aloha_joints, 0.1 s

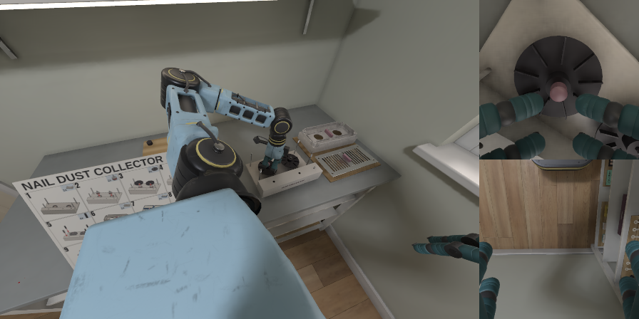R joints 108 22 -87 99 108 -97 -12, 411 -21 275, 0 0 -100, 0 100 0, 112, tips 19 -66 131, 19 66 131, -19 66 131, -19 -66 131. L joints 65 101 -85 119 85 -67 -119, 338 437 53, 3 -3 -100, 74 68 0, 22, tips 18 19 109, 19 -19 109, -19 -19 109, -19 19 109. Torso joints 701. Base. Head 72 49. Camera 77 76 578, 20 63 -75, 95 -30 0
[1.126, 1.760, -1.487, 2.073, 1.490, -1.177, -2.071, 0.20, 0.018, 0.019, 0.109, 0.019, -0.019, 0.109, -0.019, -0.019, 0.109, -0.019, 0.019, 0.109, 1.885, 0.382, -1.521, 1.723, 1.886, -1.688, -0.204, 1.00, 0.019, -0.066, 0.131, 0.019, 0.066, 0.131, -0.019, 0.066, 0.131, -0.019, -0.066, 0.131, 0.701, 0.000, 0.000, 0.000, 1.262, 0.851]

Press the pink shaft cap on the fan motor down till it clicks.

[1.127, 1.735, -1.469, 2.076, 1.461, -1.240, -2.034, 0.20, 0.018, 0.019, 0.109, 0.019, -0.019, 0.109, -0.019, -0.019, 0.109, -0.019, 0.018, 0.110, 1.885, 0.382, -1.521, 1.724, 1.886, -1.688, -0.203, 1.00, 0.019, -0.066, 0.131, 0.019, 0.066, 0.131, -0.019, 0.066, 0.131, -0.019, -0.066, 0.131, 0.701, 0.000, 0.000, 0.000, 1.261, 0.851]
